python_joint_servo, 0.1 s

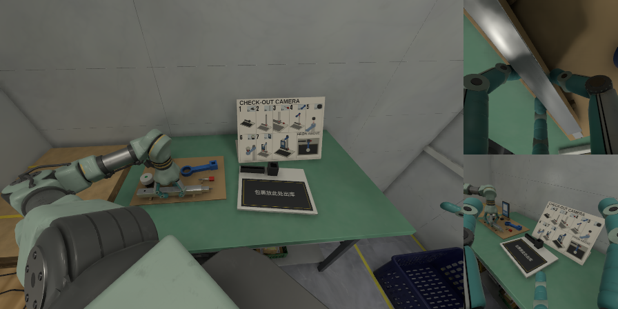R joints 45 36 -12 86 -78 91 -152, 535 -174 346, 8 99 9, 94 -4 -35, 142, tips 0 -82 147, 71 41 147, -71 41 147. L joints -39 66 36 122 -147 115 24, 253 504 36, 1 0 -100, 70 71 0, 41, tips 0 21 146, 27 -16 146, -28 -16 147. Torso joints 355. Base. Head 41 41. Camera 88 56 597, 57 49 -66, 65 -76 0
right.servo_j([0.786, 0.630, -0.207, 1.503, -1.365, 1.589, -2.655])
right.gripper.move(0.142)
right.move_thumb(0.000, -0.082, 0.147)
right.move_index(0.071, 0.041, 0.147)
right.move_middle(-0.071, 0.041, 0.147)
left.servo_j([-0.689, 1.152, 0.622, 2.137, -2.570, 2.010, 0.416])
left.gripper.move(0.041)
left.move_thumb(0.000, 0.021, 0.146)
left.move_index(0.027, -0.016, 0.146)
left.move_middle(-0.028, -0.016, 0.147)
torso.move(0.355)
base.move(0.000, 0.000, 0.000)
head.move(0.712, 0.719)

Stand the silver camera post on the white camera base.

left.servo_j([-0.726, 1.177, 0.720, 2.163, -2.548, 2.079, 0.397])
left.gripper.move(0.026)
left.move_thumb(0.000, 0.013, 0.142)
left.move_index(0.026, -0.011, 0.145)
left.move_middle(-0.027, -0.011, 0.146)
head.move(0.710, 0.719)
